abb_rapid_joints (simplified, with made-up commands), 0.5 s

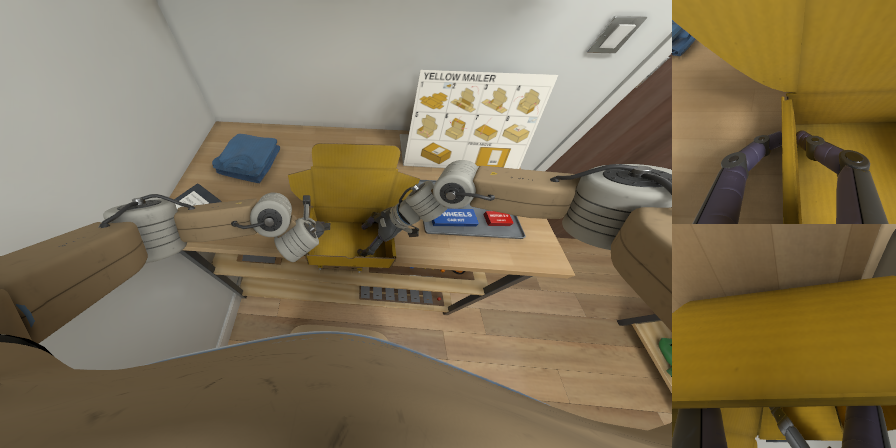R joints 73 19 -104 79 -41 0 -26, 414 -47 19, 6 49 -87, -99 12 0, 68, tips 0 -42 146, 0 42 146. L joints 52 16 -84 94 -57 -76 -129, 445 112 28, 65 4 -76, 5 -100 -1, 8, tips 0 20 144, 0 -5 145. Torso joints 546. Base. Head 5 57. Camera 87 7 601, 53 5 -84, 8 -100 0
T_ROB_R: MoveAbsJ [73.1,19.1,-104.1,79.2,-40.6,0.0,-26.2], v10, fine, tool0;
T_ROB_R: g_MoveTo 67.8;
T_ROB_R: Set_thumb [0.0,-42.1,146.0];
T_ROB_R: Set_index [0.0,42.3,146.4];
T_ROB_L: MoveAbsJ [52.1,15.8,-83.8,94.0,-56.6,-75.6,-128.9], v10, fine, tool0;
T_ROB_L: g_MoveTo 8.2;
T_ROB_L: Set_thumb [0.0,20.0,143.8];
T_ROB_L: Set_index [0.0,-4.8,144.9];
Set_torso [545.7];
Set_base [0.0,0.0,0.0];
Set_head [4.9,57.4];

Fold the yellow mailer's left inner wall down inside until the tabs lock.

T_ROB_R: MoveAbsJ [72.4,18.6,-104.6,78.4,-40.0,-0.6,-26.9], v10, fine, tool0;
T_ROB_R: g_MoveTo 73.8;
T_ROB_R: Set_thumb [0.0,-46.2,146.2];
T_ROB_R: Set_index [0.0,44.3,147.7];
T_ROB_L: MoveAbsJ [51.6,15.6,-82.0,94.6,-58.3,-76.1,-128.8], v20, fine, tool0;
T_ROB_L: g_MoveTo 0.0;
T_ROB_L: Set_thumb [0.0,-0.7,134.8];
T_ROB_L: Set_index [0.0,33.6,117.9];
